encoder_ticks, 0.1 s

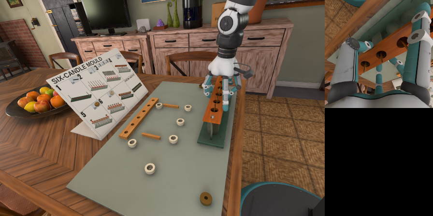R joints 7 27 135 6 13 -23, 436 -36 123, 9 2 -100, 98 18 9, 56, tips 0 -35 147, 103 -36 137, 21 30 147, -21 30 146, -99 -35 140. Torso joints 756. Base. Camera 275 525 455, 52 -64 -56, -82 -56 -12
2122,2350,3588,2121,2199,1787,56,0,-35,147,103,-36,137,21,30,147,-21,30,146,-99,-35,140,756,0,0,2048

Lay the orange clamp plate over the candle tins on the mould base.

2121,2350,3589,2120,2197,1788,41,0,-28,144,99,-32,140,20,21,145,-21,22,144,-99,-33,140,756,0,0,2048
